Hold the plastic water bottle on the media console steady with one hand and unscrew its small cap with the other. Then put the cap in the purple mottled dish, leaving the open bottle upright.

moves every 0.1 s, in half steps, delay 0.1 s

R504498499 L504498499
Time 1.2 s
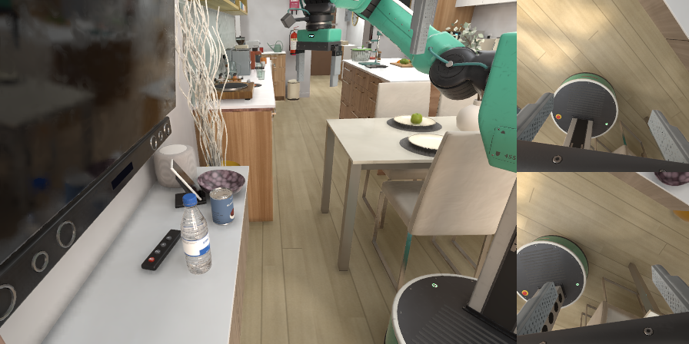C525 R540533460499600501441499581110e596482535 L560509344500600500441500581110e644468304

R500508500 L500502500501502504500
R494524502 L493508503501504508500
R489548504 L483516507503510514500
R481572507 L473526508506514519500
R476588510 L467534509506518526500
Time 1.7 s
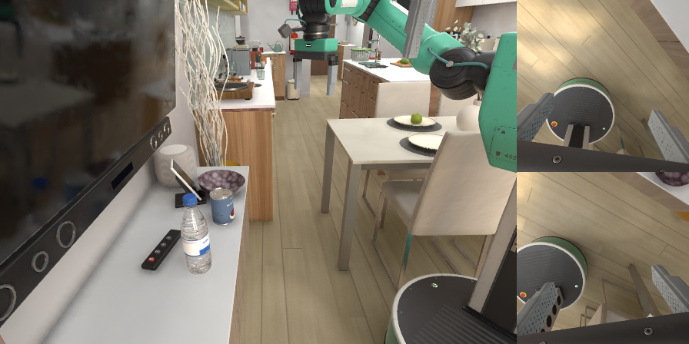C525 R538541461500600500441499581110e594484535 L557511345493600502445495584110e644469303

R473598508 L462538508505518528500
R473604508 L461538511505520530500
R472606511 L458536512506520532500
R470602512 L458536512504520533500
R470602512 L458536512502520533500e496528480
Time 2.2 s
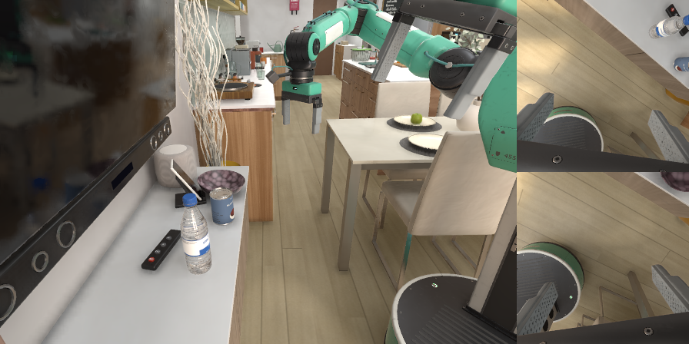C525 R529568464500600500441500581110e586494536 L546521348469594510464479591110e644476295

R468590502501508502500 L456536513502518532500
R463568489501518502494e451560491 L456534513500518532500
R464538480501526502500e453566489 L463530510500514528500
R473510474500526500500e462564491 L477520507499510520500
R479492474500526500500 L485512506500508515500
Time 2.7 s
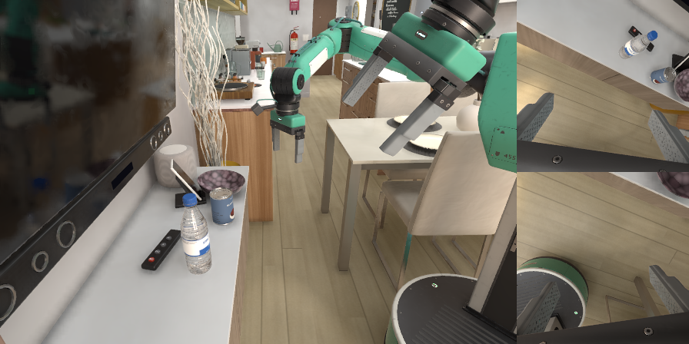C525 R520586462500600501453499588104e575507534 L535531351447583517485471595110e642483290

R481486473501526502500 L487508505499506513500
R480488476501526502500 L486510503500504511500
R479488474500528500495e469648482 L484512504500506511500
R472484462500534500500e454674449 L479516506500508515500
R463476444501544502500 L473518508497508520500
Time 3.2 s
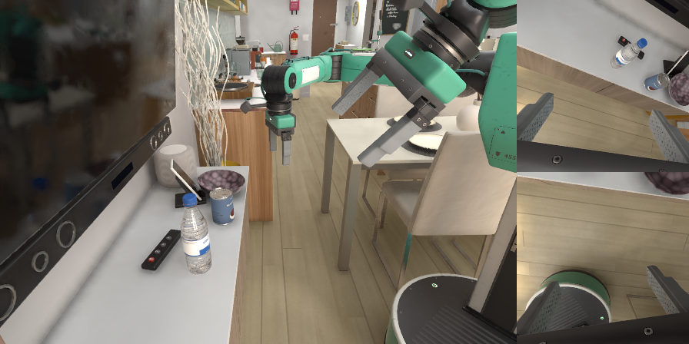C525 R513583456500600501476499597099e568532532 L530534352439577520494471596110e641487289

R456474438503550501496 L469522508496510523500
R449470430503558501500 L463526510496512527500
R443468421501568502495e434534397 L458530512495512532500
R438468415501574502500e433484406 L454532514496512534500
R435468416501576502495e438460413 L452530515494512535500
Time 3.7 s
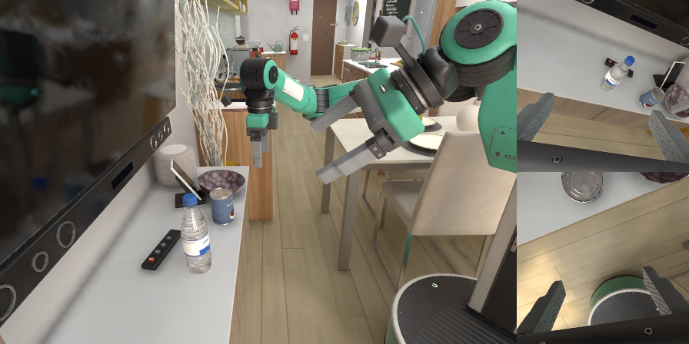C525 R499577438500600501530499595090e551559508 L519542355424561524510475596110e637493289

R435470416501578502500e442450413 L452532515492510535500
R435474416501580504496e449444415 L450532515492510535500
R432476415500582504500e455440414 L449532514492508535500
R430476416500580504495e461440408 L449530514491508536500
R430478416499582503500e466454393 L450528515491506536500
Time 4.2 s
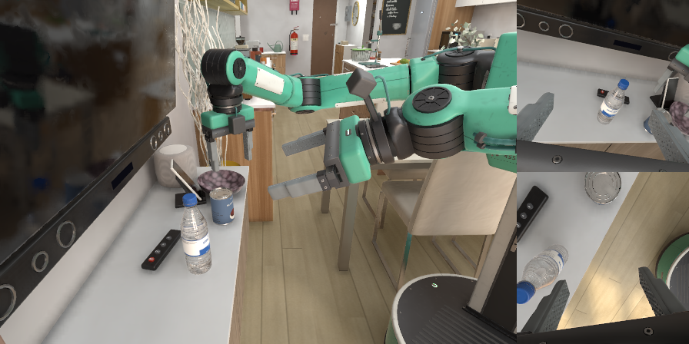C525 R481571416501600501586499552076e537546485 L505551359412537528525487596110e630511290

R433482417499582503496 L455524511492506533500
R436486420500578504500 L465520510495504526500e487618520
R441488427500570504500 L476512505497502519500e493596520
R453492441497556503500 L490506502498500512500
R469496461497540503500
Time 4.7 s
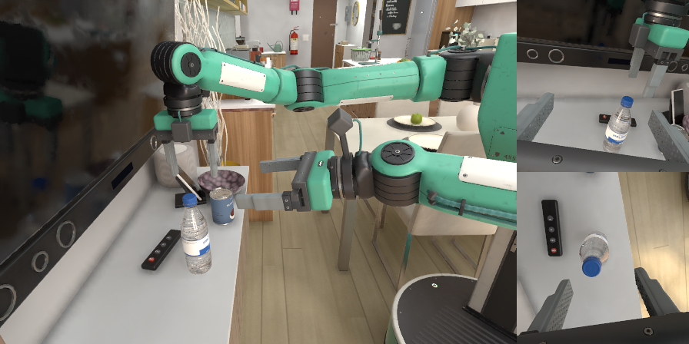C525 R464567395501600501599499486072e531537455 L495557362407518531531499595110e625541293

R484498481499522503500
R494500496501510502497
R500500500501502502497
hold
hold
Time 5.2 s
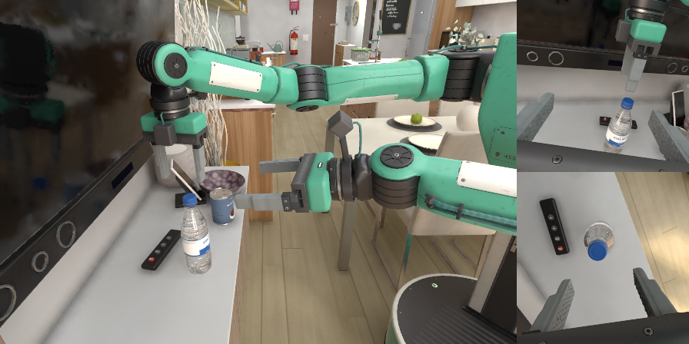C525 R460567391500600501596500471069e531534445 L495557362406517530531500595110e625544294

hold
hold
hold
R505496502 L504496500
L506494500
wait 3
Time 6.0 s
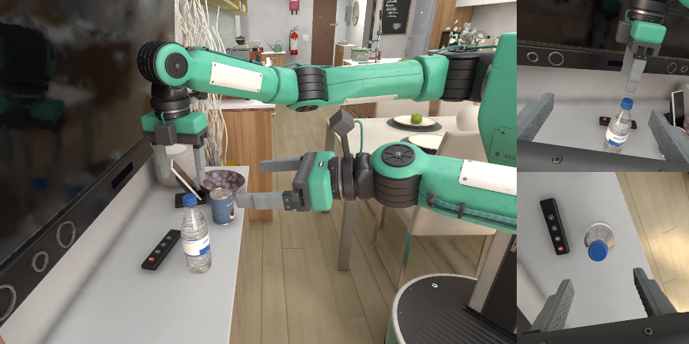C525 R460567392500600501596500471069e531534446 L496556362406517531531500595110e625543294

R504496499
L503502501
Re500502489 L503508501e497510503
R504496500 L504514499e495516504
Re502510488 L504520499e499522503
Re500510485 L504522499e497526503
